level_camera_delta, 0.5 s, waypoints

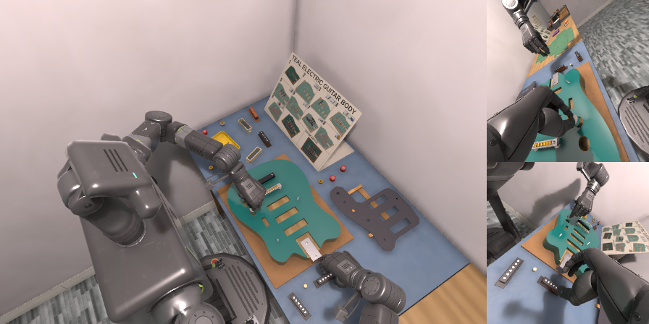R 180 932 191, 0 100 0, -53 0 85, 26, tips 15 26 124, 23 67 125, 6 67 126, -10 40 66, -21 39 59. L -52 976 437, 4 100 -4, -70 6 71, 0, tips 14 -38 124, 16 -54 126, 7 -45 63, -10 -42 56, -22 -42 51. Base. Camera 1890, -7 84 54, 100 9 0

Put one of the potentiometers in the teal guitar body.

R500500501500500499499t500500500i500500500m500500500r500500500l500500499 L500503500500500500500t503488496i502513496m500500500r501501500l501501500 B500500500
